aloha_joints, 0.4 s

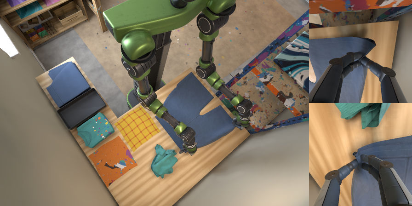R joints -13 5 92 -13 -54 -160, 572 -134 49, 7 1 -100, -100 6 -7, 2, tips 0 -11 146, 12 8 146, -12 8 147. L joints 6 13 86 10 -56 164, 631 265 82, 7 1 -100, 99 -13 7, 0, tips 0 9 144, 12 -4 146, -12 -4 145. Torso joints 694. Base. Camera 453 -452 1399, -21 22 -95, 56 82 7
[0.108, 0.229, 1.505, 0.176, -0.983, 2.861, 0.00, 0.000, 0.009, 0.144, 0.012, -0.004, 0.146, -0.012, -0.004, 0.145, -0.218, 0.082, 1.597, -0.228, -0.937, -2.800, 0.01, 0.000, -0.011, 0.146, 0.012, 0.008, 0.146, -0.012, 0.008, 0.147, 0.694, 0.000, 0.000, 0.000]

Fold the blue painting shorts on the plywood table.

[0.112, 0.104, 1.782, 0.184, -1.076, 2.860, 0.00, 0.000, -0.015, 0.130, 0.012, 0.014, 0.136, -0.012, 0.013, 0.136, -0.228, 0.019, 1.715, -0.245, -0.936, -2.789, 0.00, 0.000, 0.016, 0.130, 0.012, -0.013, 0.136, -0.012, -0.014, 0.136, 0.694, 0.000, 0.000, 0.000]
